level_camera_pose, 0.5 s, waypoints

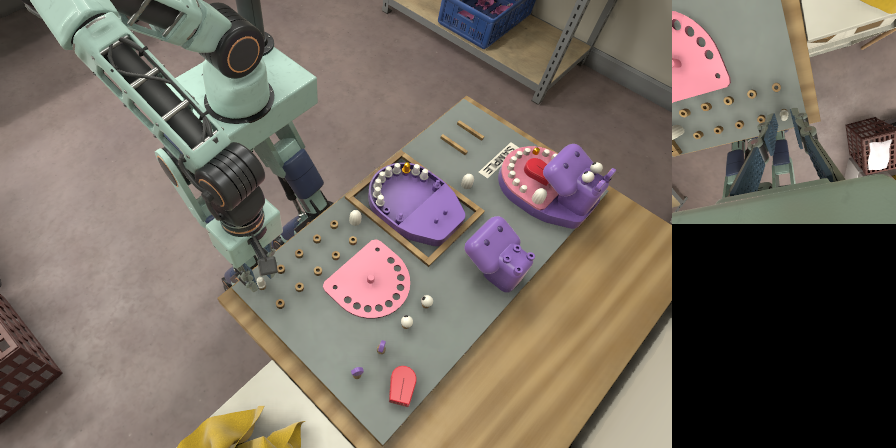R -132 792 393, 0 100 0, -71 0 -70, 26. Base. Camera 865, 0 85 53, 100 0 0
R467698348500600500429500430026 B500500500

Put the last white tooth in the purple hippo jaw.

R467703348500600500429500429026
